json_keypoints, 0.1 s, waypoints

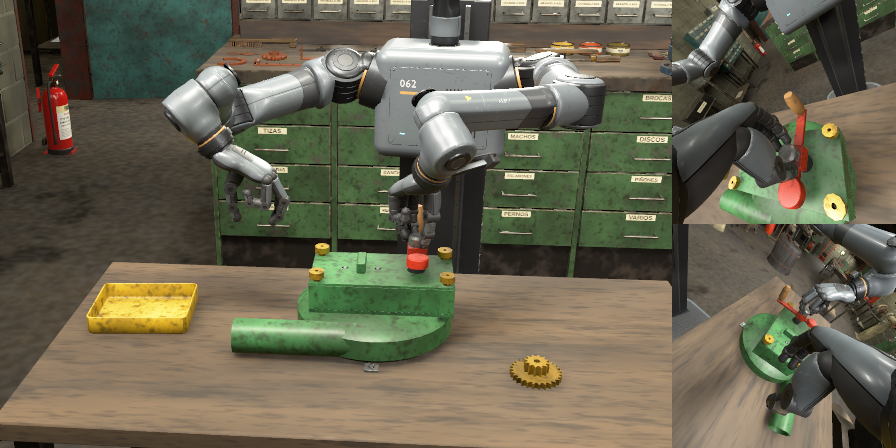R 589 -278 207, 1 0 -100, -12 99 0, 50, tips 17 13 123, 27 80 125, 6 80 124, -13 40 67. L 569 8 184, 1 1 -100, 78 63 1, 27, tips 16 -24 124, 25 -68 124, 6 -67 125, -13 -40 66. Base. Camera 1935 142 763, -91 -18 -38, -20 98 0
{"right": {"points": [588.7, -277.7, 327.2, 593.5, -312.6, 207.2, 585.2, -243.1, 207.1], "thumb": [17.0, 13.3, 123.4], "index": [26.6, 80.1, 124.8], "middle": [5.6, 79.7, 124.3], "ring": [-13.1, 40.4, 66.5]}, "left": {"points": [568.5, 7.3, 304.3, 587.4, 22.8, 184.5, 551.0, -6.7, 184.1], "thumb": [16.5, -24.2, 123.5], "index": [25.5, -68.2, 124.2], "middle": [5.6, -66.9, 124.9], "ring": [-13.1, -40.2, 66.4]}, "base": [0.0, 0.0, 0.000]}

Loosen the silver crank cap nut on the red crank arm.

{"right": {"points": [589.1, -277.2, 327.0, 593.1, -312.4, 207.2, 585.9, -243.2, 206.8], "thumb": [17.1, 13.1, 123.4], "index": [26.7, 80.3, 124.8], "middle": [5.6, 79.9, 124.4], "ring": [-13.2, 39.7, 66.7]}, "left": {"points": [569.4, 7.1, 303.9, 572.6, 22.5, 184.1, 565.7, -5.4, 183.8], "thumb": [18.4, -39.3, 120.3], "index": [24.5, -59.6, 122.4], "middle": [5.6, -59.9, 122.5], "ring": [-13.2, -40.2, 61.6]}, "base": [0.1, 0.0, 0.000]}
